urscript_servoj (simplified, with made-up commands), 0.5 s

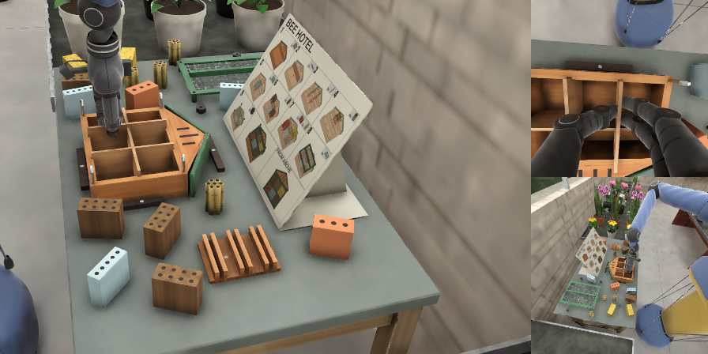R joints 87 63 -120 127 -60 -18 67, 509 -339 79, 1 7 -100, 16 98 8, 0, tips 0 -12 176, 15 10 178, -15 10 178. Torso joints 901. Base. Camera 282 -1409 754, 40 69 -60, 89 -45 7
servoj([1.5210, 1.0928, -2.0881, 2.2081, -1.0442, -0.3205, 1.1770])
rq_move(255)
set_thumb([0.000, -0.012, 0.176])
set_index([0.015, 0.010, 0.178])
set_middle([-0.015, 0.010, 0.178])
set_torso([0.901])
set_base([0.000, 0.000, 0.0000])

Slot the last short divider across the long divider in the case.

servoj([1.5077, 1.0891, -2.0885, 2.1981, -1.0323, -0.3278, 1.1677])
set_thumb([0.000, 0.002, 0.170])
set_index([0.015, -0.001, 0.173])
set_middle([-0.015, -0.001, 0.173])
